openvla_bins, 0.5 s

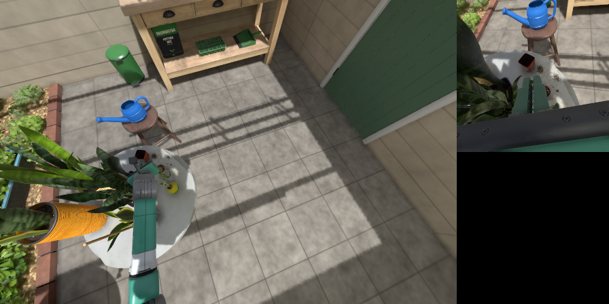R -395 60 705, -49 -32 81, 77 -59 23, 4. Camera 1524, 0 -36 -93

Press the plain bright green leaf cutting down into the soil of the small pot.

132 129 129 126 129 125 17
